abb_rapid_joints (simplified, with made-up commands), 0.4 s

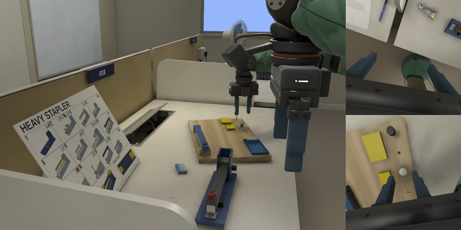R joints 106 82 -102 118 -89 96 -67, 609 -529 96, -2 -7 -100, -98 -22 4, 37. L joints 110 69 -81 120 -70 109 -125, 588 370 310, 0 0 -100, 0 -100 0, 110. Torso joints 459. Camera 678 847 500, 16 -94 -30, -99 -16 0
T_ROB_R: MoveAbsJ [106.3,82.0,-101.9,117.6,-88.9,95.9,-67.2], v10, fine, tool0;
T_ROB_R: g_MoveTo 37.5;
T_ROB_L: MoveAbsJ [110.1,68.6,-81.4,119.5,-69.6,109.5,-125.0], v10, fine, tool0;
T_ROB_L: g_MoveTo 110.0;
Set_torso [458.8];

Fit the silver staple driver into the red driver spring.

T_ROB_R: MoveAbsJ [106.1,81.8,-101.9,117.7,-88.9,95.7,-66.9], v10, fine, tool0;
